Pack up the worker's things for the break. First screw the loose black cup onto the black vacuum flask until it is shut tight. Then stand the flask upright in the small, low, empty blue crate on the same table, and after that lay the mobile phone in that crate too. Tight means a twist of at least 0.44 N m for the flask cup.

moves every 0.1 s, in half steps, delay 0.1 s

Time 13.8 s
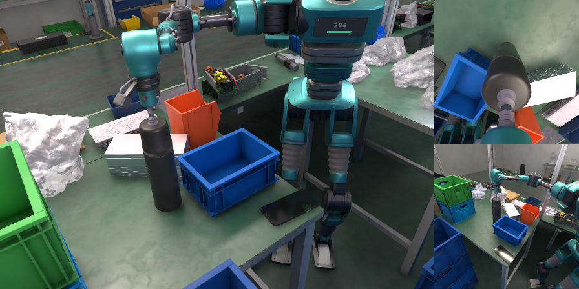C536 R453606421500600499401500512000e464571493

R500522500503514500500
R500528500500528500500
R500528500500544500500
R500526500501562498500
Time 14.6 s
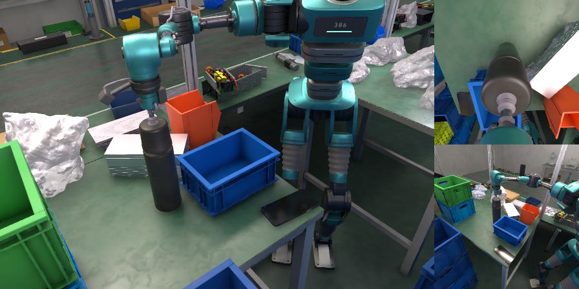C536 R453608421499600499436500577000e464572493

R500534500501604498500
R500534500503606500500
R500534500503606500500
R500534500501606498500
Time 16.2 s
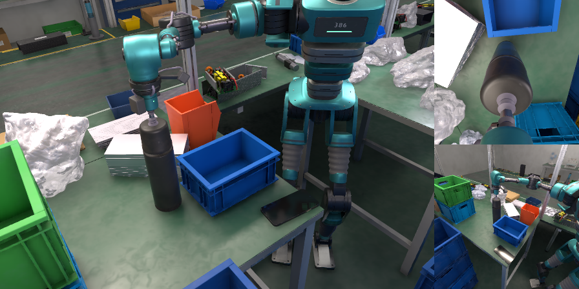C536 R453609421499600499562499422000e464576492

R500536500502606497500
R500536500501606498500
R500536500503606500500
R500536500503606500500
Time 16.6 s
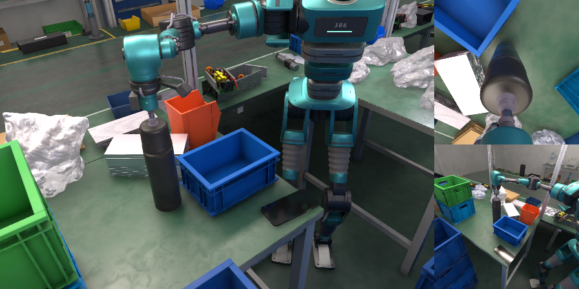C536 R453609421499600499488499401000e464577492

R501536498501606498500
R501536498501606498530
R501536498501606498500
R501536498503582500500
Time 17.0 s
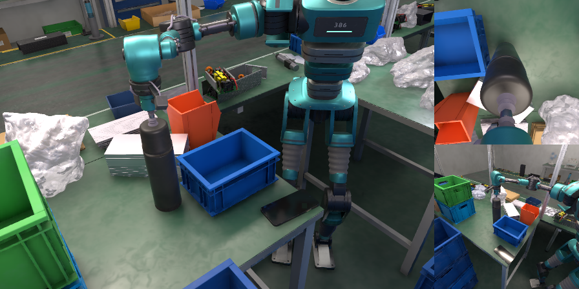C536 R453609421499600499421499439000e464578492

R500534500504540498500
hold
R500534500503502500500
hold
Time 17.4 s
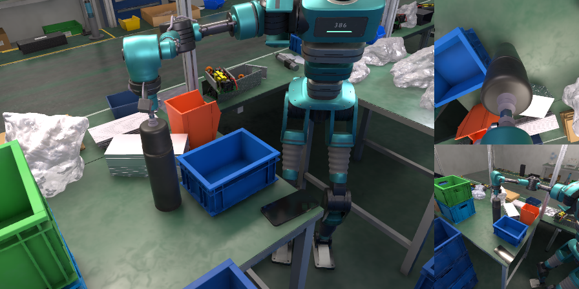C536 R453609421500600499407499463040e464578492

hold
hold
R500520500
R502502501
R500484500504502498500
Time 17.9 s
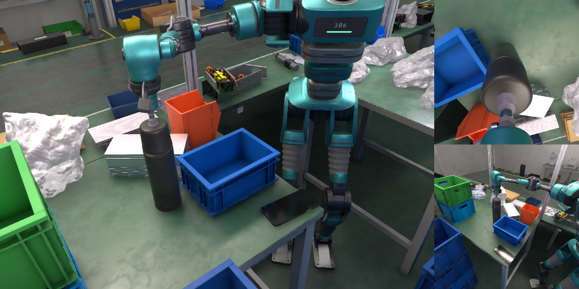C536 R453609421500600500407500463040e464578492

R500470500504494498500
R503476500503456500500e502484494
R501488498500418500500e501488498
R500498500501400498500e501496498
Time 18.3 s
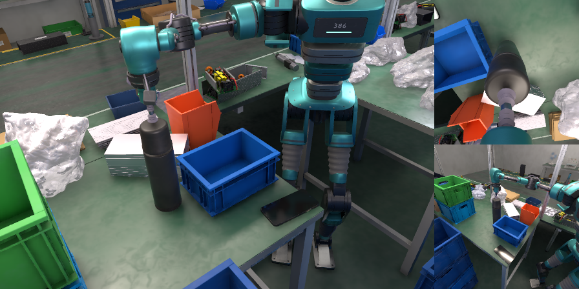C536 R454604421500600501418501443040e464576490

R500502500501396498500
R500504500500396497500
R500502500500398497500
R500502500501398498500
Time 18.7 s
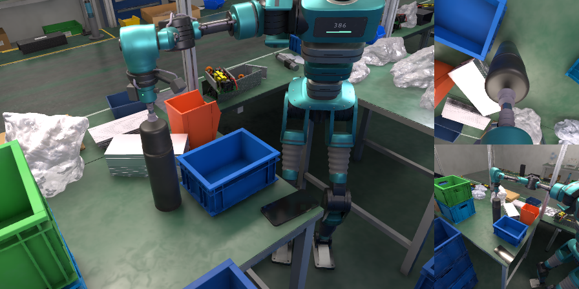C536 R454604421501600501483501402040e464576490

R500504500500396500500
R500508500500396497500e499496504
R500514500501404498460e499496504
R500524500500440500500
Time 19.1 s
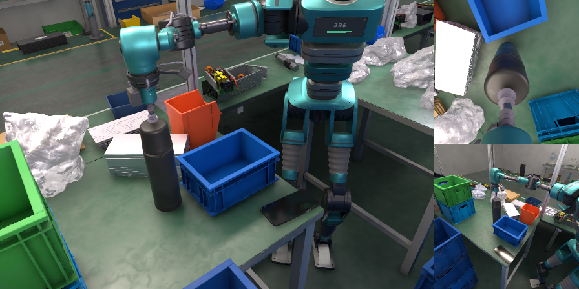C536 R454604421500600501557501418040e464576490

R500532500
R499536502
R499540502
R499540502
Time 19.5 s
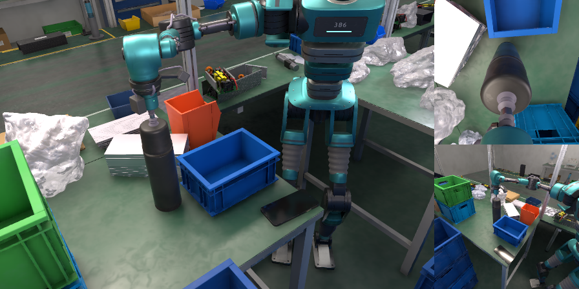C536 R454609421500600500570500429000e464577491

hold
hold
R499538502504506498500
R499540502504516498500
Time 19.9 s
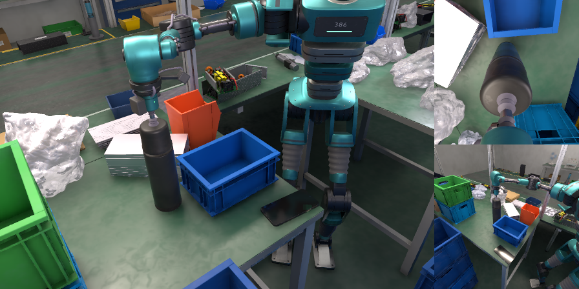C536 R454609421500600500570500429000e464577492

R499542502503538500500
R499542502503562500500
R499540502506586499500
R500540500504606501500
